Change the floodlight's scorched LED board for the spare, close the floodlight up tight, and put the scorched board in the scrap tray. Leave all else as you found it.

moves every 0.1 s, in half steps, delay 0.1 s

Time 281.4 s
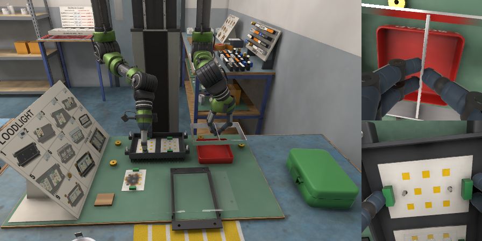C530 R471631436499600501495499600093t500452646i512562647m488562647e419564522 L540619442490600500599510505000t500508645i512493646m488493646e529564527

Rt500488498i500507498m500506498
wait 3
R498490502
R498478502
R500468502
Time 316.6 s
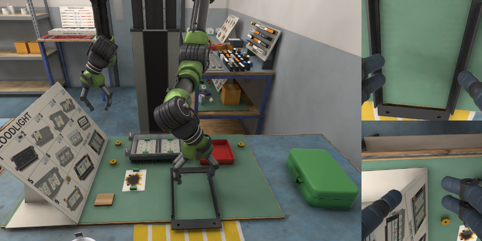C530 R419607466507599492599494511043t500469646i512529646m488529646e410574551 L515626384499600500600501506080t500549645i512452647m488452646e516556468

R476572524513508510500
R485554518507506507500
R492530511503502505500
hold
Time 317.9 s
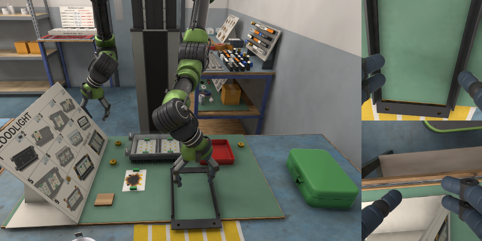C530 R415620471500600500600500506043t500469646i512529646m488529646e409573555 L516626383500600500600500506080t500549645i512452647m488452646e515553465

Rt500505500i500496500m500496500 L500516502500502498500
Ri500495500 L497534504500504498500
Rt500505500m500496500 L497544504
Rt500503499i500498500 L499540504
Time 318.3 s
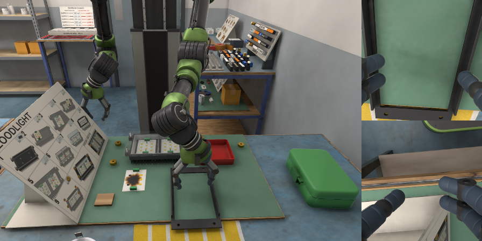C530 R415620471500600500600500506035t500473646i512526646m488526646e409573555 L515630383501600500600499504080t500549645i512452647m488452646e515552464

Rt500513496i500491498m500491498 L500534502
Rt500504499i500498500m500498500 L500528502
Rt500511497i500491498m500492498 L500518502
Rt500494502i500503501m500502501
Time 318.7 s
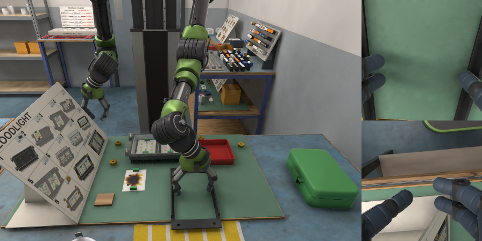C530 R415620470500600500600500506022t500481644i512521646m488521646e409573555 L515636383501600500600499504080t500549645i512452647m488452646e514550462

Ri500503501 L502500502
hold
hold
hold
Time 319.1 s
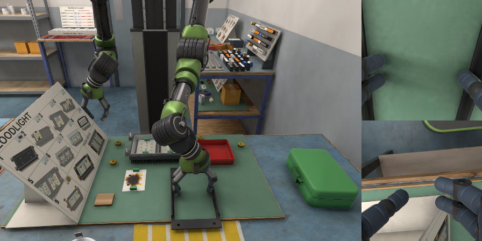C530 R415620471500600500600500506029t500476645i512523647m488522646e409573555 L515637383501600500600499504080t500549645i512452647m488452646e514549461

hold
Lt500508500i500492500m500492500
Lt500517500i500483500m500483500
L502498502t500516500i500483500m500483500
Lt500513500
Lt500513498i500489498m500489498
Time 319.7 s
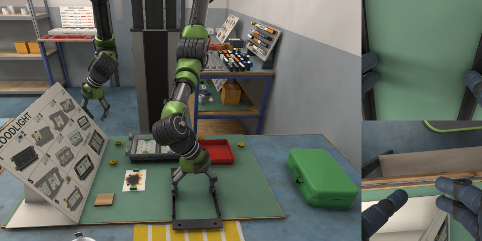C530 R415620471500600500600500506029t500476645i512523647m488522646e409573555 L515637383501600500600499504097t500557647i512443648m488443648e514549461

Lt500516497i500488498m500488498
Lt500517496i500486497m500486497
Lt500519494i500485496m500484496
Lt500521493i500483495m500482495
Lt500523493i500481495m500481495
Lt500525492i500480494m500479494
L502500502t500527491i500478493m500477493
Lt500528489i500477492m500476492
Lt500530489i500475492m500474492
Lt500532488i500473491m500473491
L504500503t500534487i500472490m500471490
Lt500536486i500471489m500470489
Lt500538484i500469488m500469488
Lt500539483i500468487m500467487
Lt500540482i500467486m500466486
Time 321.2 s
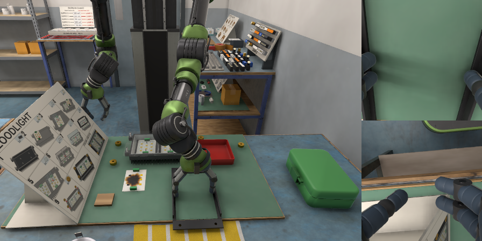C530 R415620471500600500600500506029t500476645i512523647m488522646e410573555 L516636383501600500600499504098t500557648i512442649m488442649e514549461

Li500465485m500464485
Lt500541482i500464485m500463484
L502494502i500463484m500462483
L502486502i500461483m500461482
L502466502i500460482m500459481
L502440502i500459482m500458481
L499418506500502500500i500459481m500458480
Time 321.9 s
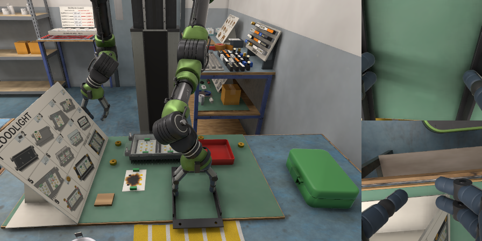C530 R415620470500600500600500506029t500476645i512523647m488522646e410573555 L516634383501600500600499504098t500556648i512441648m488441648e515551462

L496404512500508500500i500458480m500457479
L483410530500524500500i500459479m500457478
L466428557500546500500i500458478m500457477
L450452583502568500500i500458478m500457477
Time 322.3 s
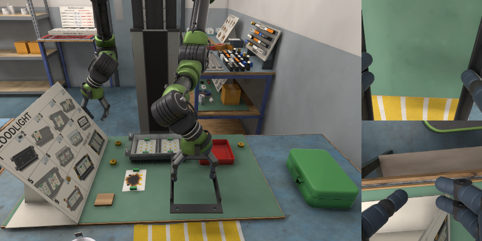C530 R415620471500600500600500506029t500476645i512523647m488522646e409573555 L515619384501600500600499499098t500554649i512439648m488439648e515557469

L441474600500582500500i500458477m500457476
L436488607500588500500i500458477
L435496609500590498500i500458477m500458477
L436498607500590498500i500458477m500458477
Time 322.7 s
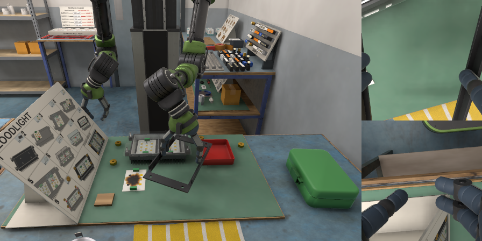C530 R415620471500600500600500506029t500476645i512523647m488522646e410573555 L505614400500600500589500455098t500551649i512436647m488436647e516570490

L436498607500590500500m500458477
L436500605500590500500
L438500603502588500500m500458477
L444502594502580500500
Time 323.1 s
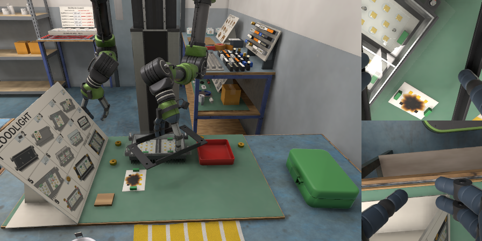C530 R415620470500600500600500506029t500476645i512523647m488522646e410573555 L493613419501600499552499414098t500551649i512436647m488436647e520577510

L452504579502566502500
L466512557500548502500
L480520535500528502500
L491520519
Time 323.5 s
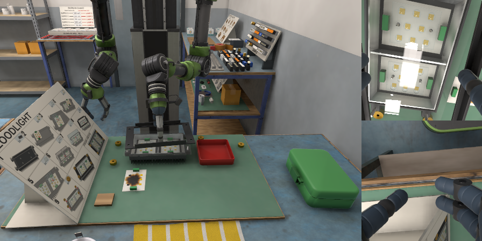C530 R415620471500600500600500506029t500476645i512523647m488522646e410573554 L484614433501600499511499401098t500551649i512435647m488436647e525578523

L497512508502504500500
hold
hold
hold
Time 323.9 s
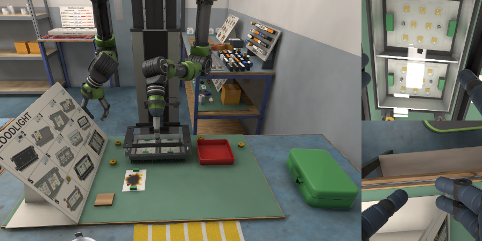C530 R415620470500600500600500506029t500476645i512523647m488522646e410573554 L483617435501600500505500400098t500550649i512435647m488436647e527579525

L500502500496500501500
L500508498492502501500
L500514500
L500516500
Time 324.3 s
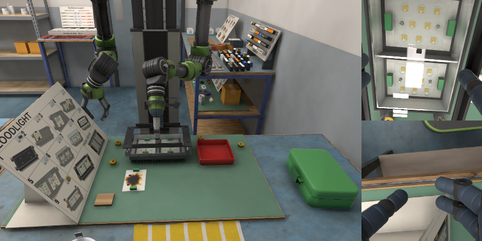C530 R415620470500600500600500506029t500476645i512523647m488522646e410573554 L483618435501600498505498400098t500551649i512435647m488436647e527579526

L500518502
L500518502
L502520502
L502518502
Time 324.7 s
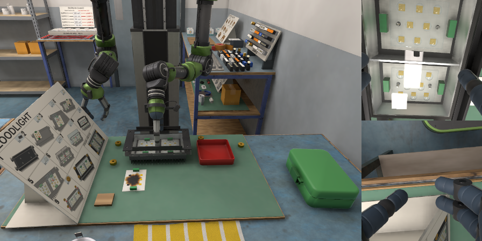C530 R415620471500600500600500506029t500476645i512523647m488522646e410573554 L483621435501600496504496400098t500550649i512435647m488436647e528579527

L502512502
hold
hold
Lt500526491i500481491m500481492
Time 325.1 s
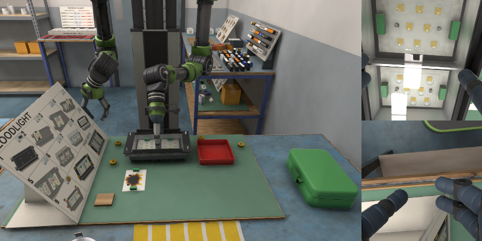C530 R415620471500600500600500506029t500476645i512523647m488522646e410573554 L483624435501600496505496400098t500550649i512435647m488436647e528579527

Lt500506496i500505499m500505499
Lt500502497i500510500m500510500
Lt500495498i500513500m500512500
Lt500491499i500513500m500513500
Lt500489499i500513500m500513500
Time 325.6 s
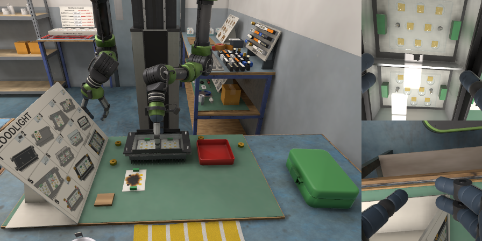C530 R415620471500600500600500506029t500476645i512523647m488522646e410573554 L483624435501600496505496400090t500551646i512443646m488444646e528579527

Lt500488500i500513500m500513500
Lt500488500i500513500m500513500
Lt500488500i500512500m500512500
Lt500488500i500512500m500512500
